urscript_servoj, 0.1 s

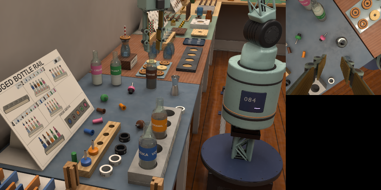R joints 54 15 117 1 47 -100, 383 -484 243, 1 0 -100, -71 71 -1, 48. Torso joints 21. Base. Camera 1703 -175 665, -87 -23 -44, -26 97 0
servoj([0.9467, 0.2704, 2.0349, 0.0144, 0.8273, -1.7398])
rq_move(185)
set_torso([0.021])
set_base([0.000, 0.000, 0.0000])

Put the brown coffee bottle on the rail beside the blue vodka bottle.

servoj([1.0145, 0.2573, 2.0607, -0.0135, 0.8210, -1.7872])
